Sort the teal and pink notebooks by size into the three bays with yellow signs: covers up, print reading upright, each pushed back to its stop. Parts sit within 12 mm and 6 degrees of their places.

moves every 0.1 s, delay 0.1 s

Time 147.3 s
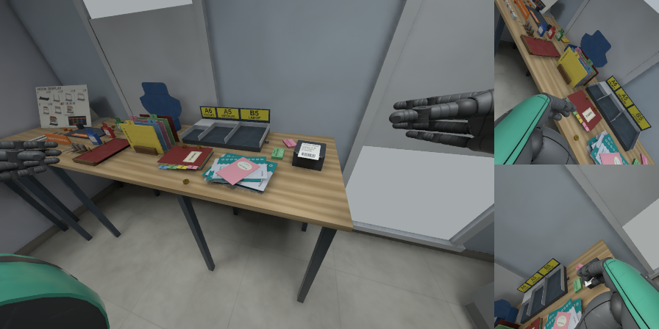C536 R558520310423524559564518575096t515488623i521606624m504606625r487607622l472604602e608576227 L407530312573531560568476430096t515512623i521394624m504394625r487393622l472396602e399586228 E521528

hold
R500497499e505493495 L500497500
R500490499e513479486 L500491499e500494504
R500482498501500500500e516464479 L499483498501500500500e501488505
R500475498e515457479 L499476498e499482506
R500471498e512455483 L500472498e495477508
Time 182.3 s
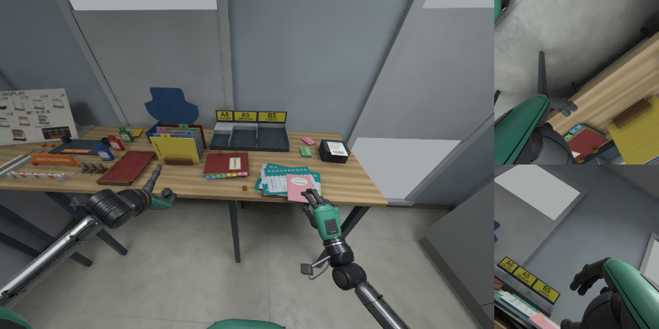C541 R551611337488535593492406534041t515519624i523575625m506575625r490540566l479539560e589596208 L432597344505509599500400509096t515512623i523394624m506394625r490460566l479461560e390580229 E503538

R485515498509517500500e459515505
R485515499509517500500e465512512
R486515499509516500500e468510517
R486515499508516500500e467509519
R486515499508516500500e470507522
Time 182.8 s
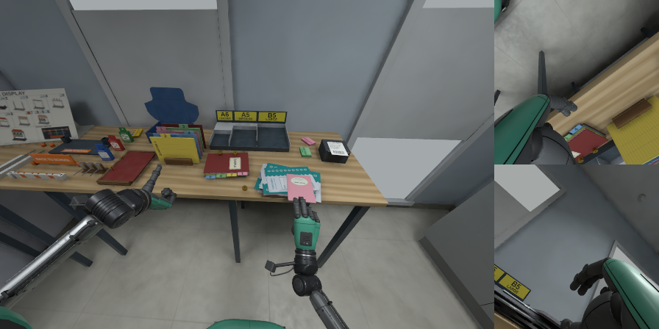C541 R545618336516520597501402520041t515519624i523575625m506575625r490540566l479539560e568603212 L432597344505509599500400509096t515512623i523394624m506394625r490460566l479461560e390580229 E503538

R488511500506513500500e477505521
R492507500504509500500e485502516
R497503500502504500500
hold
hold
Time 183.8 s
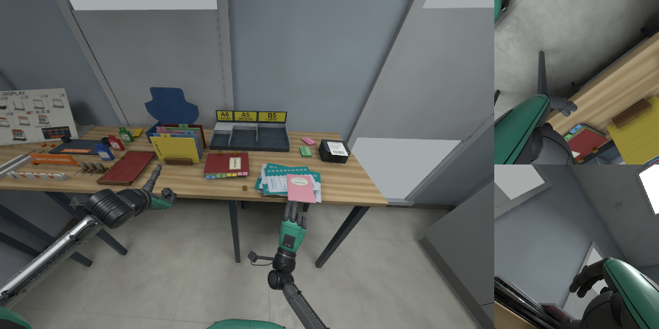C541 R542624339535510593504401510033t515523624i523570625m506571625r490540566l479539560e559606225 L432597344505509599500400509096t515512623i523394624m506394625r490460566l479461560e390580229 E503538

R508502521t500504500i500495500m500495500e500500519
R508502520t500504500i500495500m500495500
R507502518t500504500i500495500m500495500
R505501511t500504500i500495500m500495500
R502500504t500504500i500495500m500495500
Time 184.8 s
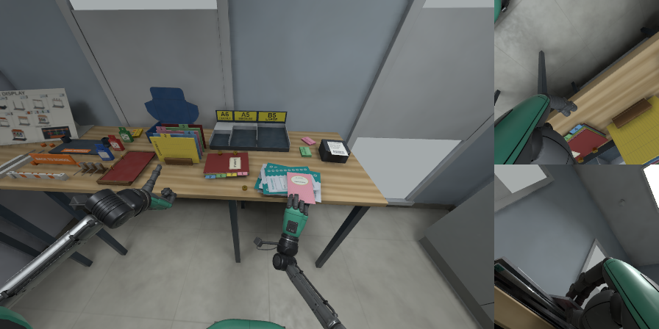C541 R546625351535510593504401510004t515535625i524555626m506555625r490540566l479539560e560605236 L432597344505509599500400509096t515512623i523394624m506394625r490460566l479461560e390580229 E503538

Rt500505498i499496498m500498499l500500499
Rt501510496i498494497m499497497r500500497l500500498
Rt502516493i498493496m499496496l501500497
R500500500t502516494i499494497r500500497 Lt500497501i500506501m500503500
R500497500501500500500i498493496m500497499r500500497l501501497 Lt500492501i500511501m500508500
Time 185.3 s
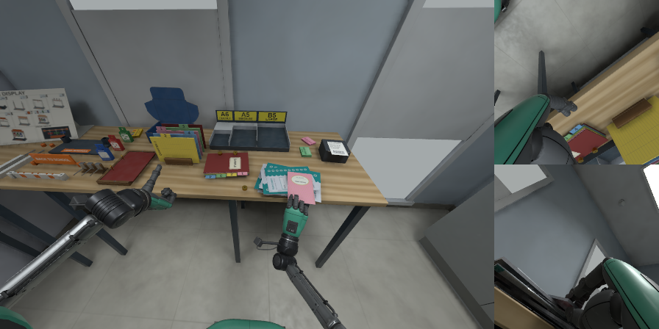C541 R546625351535510593504401510000t515537624i524553626m506552624r490540563l479539557e560605235 L432597344505509599500400509096t515512623i523395624m506394625r490460566l479461560e390580229 E503538

R500493499502499499500t501513496r500500497 Lt500488501i500514501m500512500
R500486498504497498500i498491497r500500497l500500498 Lt500488500i501512500m500512500
R500481498506495498500i499492497m500495498r500501497l500500498 Lt500489500i501511500m500512500
R501479498506494498500 Lt500488500i500511500m500512500
R501479498505493498500m499494497r500501497l500501498 Lt500486500i500511500m500512500
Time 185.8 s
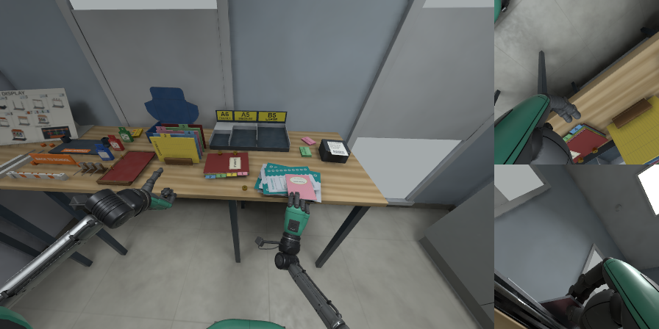C541 R546620350532505595502400504000t515538624i524552626m506553625r490540560l479540554e562605234 L432597344505509599500400509070t515497624i524413626m506410625r490460566l479461560e390580229 E503538

R502480499503490499500 Lt500488500i500505500m500511500
R503481501501488499500 Lt500497500i500504500m500505500
R503482502499485500500i497493497r500501499l500501499 Lt500498500m500504500
R503482502497483500500 Lt500497500i500503500
R504483502496482500500 Lt501484497i499508498m500508498r500500498l500500498
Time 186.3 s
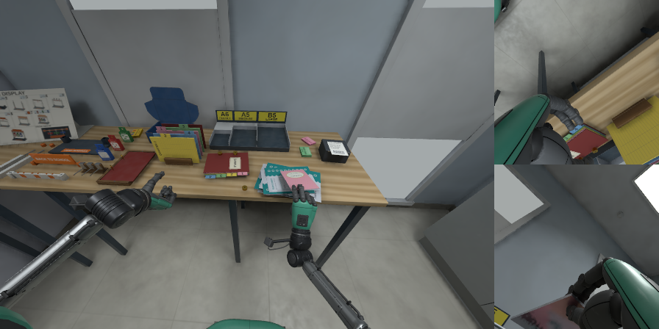C541 R547609351513500599499400501000t515538624i524552625m506553625r490541557l478541552e574603231 L432597344505509599500400509045t515484624i524424626m506423625r490460566l479461560e390580229 E503538

R504483503495482500500t502512496r499501499l500501499 Lt500498500i500501500m500501500r499500500l500500499
R504483504495482500500 Lt500503500i500498500m501498500l500500501
R504483504496482499500 L502500500500501500500t499507501r500500501l500500501
R503484504496482499500 L512502501502506497500
R502484505496481499500 L524505503504511494500
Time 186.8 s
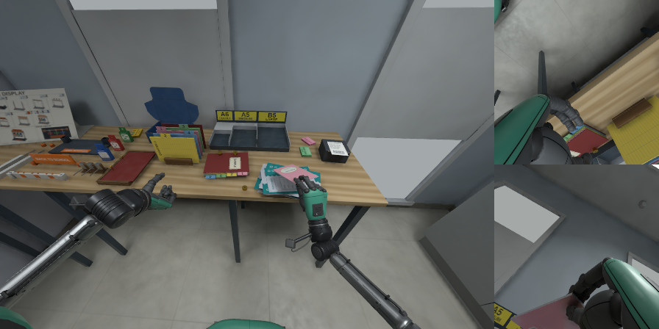C541 R547600352478509597496400509000t515539624i523553626m506553625r489543556l478542551e596594233 L433597344506509599500400509041t515481624i524425625m507425625r490460566l479461560e390579229 E503538

R500486505496481499500 L530506504505514493500
R499488506497482499500 L531506504505515493500
R496491507498482498500 L531506504505516493500e492490508
R494493508499481497500 L531507504505516493500e487482515
R493494508499481497500 L531507504504515493500e485478521
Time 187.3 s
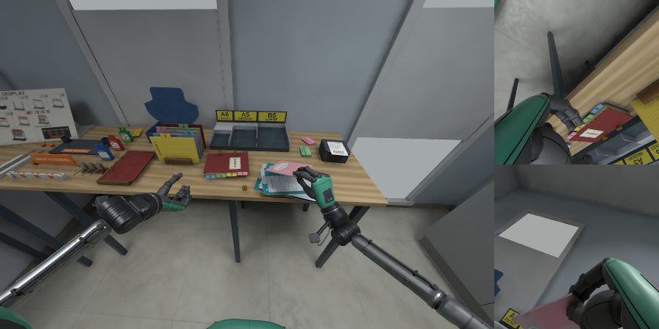C541 R545594355450515585491401512000t515539624i523553626m506553625r489543556l478542551e606585241 L447599346529499596490401502041t515481624i524425625m507425625r490460566l479461560e389578230 E503538

R493494509499482497500 L530507504504515493500e487478525
R492494509500482497500 L531507504504516493500e489480528
R491494509500481496500 L531507504505516493500e493482530
R490494508499481496500 L531507505505516492500e496482533
R491493508499482497500 L530506505504515493500e498479536
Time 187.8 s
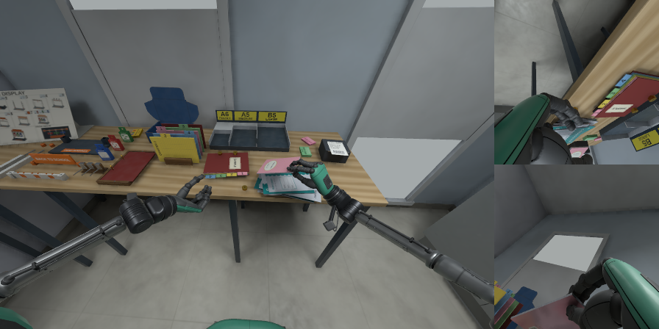C541 R539592358424520561480402507000t515539624i523553626m506553625r489543556l478542551e607575259 L467603348554484582476403497042t515481624i524425625m507425625r490460566l479461560e384567246 E503538

R492495507500485498500 L524506504503513494500
R494496506500488498500 L520505502503510496500
R494497505500489498500 L517504502502508496500
R494495505500489498500 L520504502503509496500e507473539
R493495507499486497500 L522504505504511495500e513475542
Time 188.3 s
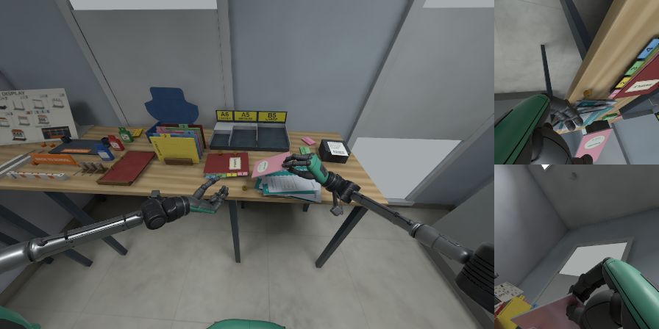C541 R535590360412523542475403502000t515539624i523553626m506553625r489543556l478542551e602572268 L478605349566474570466406497042t515481624i524425625m507425625r490460566l479461560e384560260 E503538

R492495508499485497500 L527506504503513495500
R492495507500487497500 L523506503502512496500
R494497505500490498500 L516504502502508497500
R497498501 L508502500501504498500
L503500499
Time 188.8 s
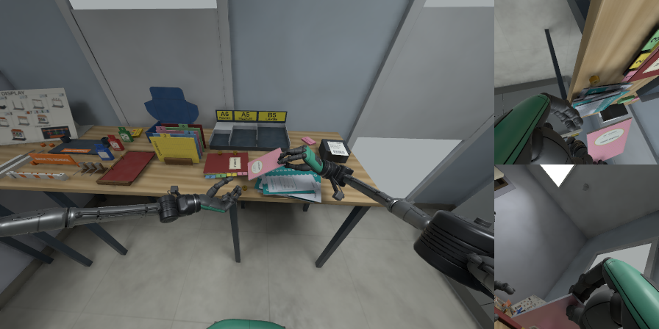C541 R531588363406528521471405496000t515539624i523553626m506553625r489543556l478542551e590568281 L489607351575465555458409498042t515481624i524425625m507425625r490460566l479461560e392552276 E503538

R500499499
hold
L501501500t500496500i500503500m500503500
L504506500500500497500t500495500i500504500m500504500
L508510501499499493500t500495500i500504500m500504500
